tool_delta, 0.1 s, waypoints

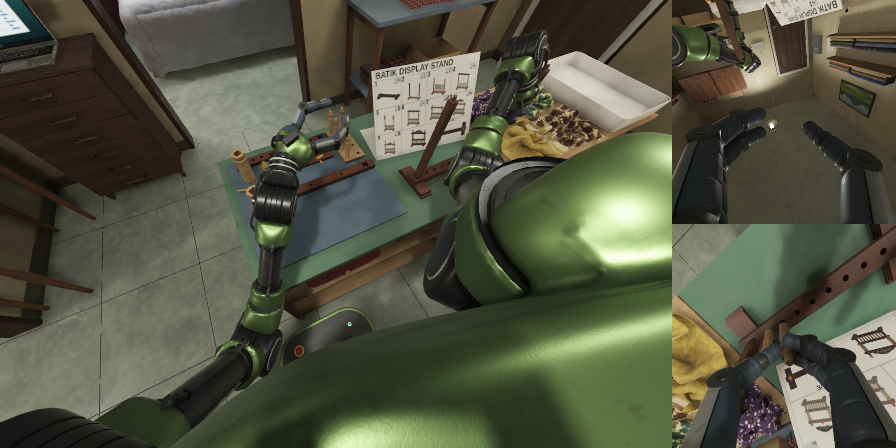R 530 518 654, -7 100 1, -99 -7 7, 4, tips 0 -10 145, 12 7 146, -12 14 146. L -3 311 442, 74 -23 63, -67 -27 69, 39, tips 0 29 145, 12 -28 146, -12 -27 146. Base. Head -26 61. Camera 673, 0 88 48, 100 0 0

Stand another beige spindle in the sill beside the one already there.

R499499506501501500496t500510496i500496499m500487494 L500500499501500500499t500500500i500500500m500500500 B500500500 E500500
